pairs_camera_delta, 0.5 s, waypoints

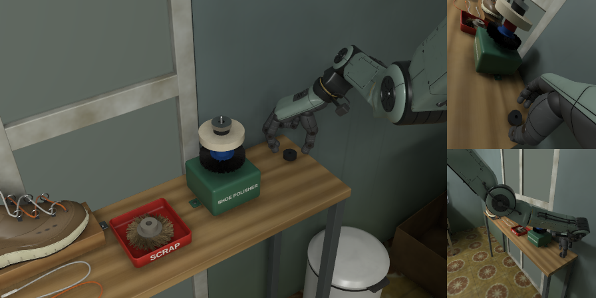R 167 -8 1294, 2 79 61, -97 -13 19, 55, tips 19 19 149, 31 93 150, 8 93 150, -13 48 80. Camera 827, -2 -79 -61

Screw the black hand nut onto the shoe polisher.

position x=+1 y=+16 z=+12 rotation rx=+0.1 ry=+0.0 rz=+0.0 grip=-18 thumb thumb_x=+0 thumb_y=+9 thumb_z=+0 index index_x=+0 index_y=-10 index_z=+0 middle middle_x=+0 middle_y=-10 middle_z=+0 ring ring_x=+0 ring_y=+0 ring_z=-1
